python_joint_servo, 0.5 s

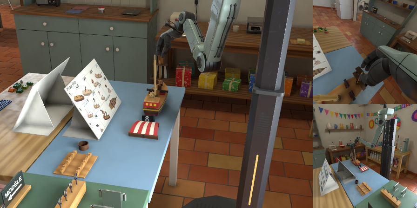R joints 57 14 104 19 -86 6, 473 -404 287, 22 27 -94, 63 -78 -8, 21, tips 19 36 148, 30 77 150, 8 76 150, -13 48 79. Torso joints 809. Base. Camera -81 1479 963, 26 -85 -45, -95 -30 1
arm.servo_j([0.990, 0.252, 1.808, 0.330, -1.493, 0.104])
arm.gripper.move(0.021)
arm.move_thumb(0.019, 0.036, 0.148)
arm.move_index(0.030, 0.077, 0.150)
arm.move_middle(0.008, 0.076, 0.150)
arm.move_ring(-0.013, 0.048, 0.079)
torso.move(0.809)
base.move(0.000, 0.000, 0.000)

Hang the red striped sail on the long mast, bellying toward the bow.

arm.servo_j([0.743, 0.399, 1.678, 0.342, -1.793, 0.165])
arm.gripper.move(0.022)
arm.move_thumb(0.019, 0.035, 0.148)
arm.move_middle(0.008, 0.077, 0.150)
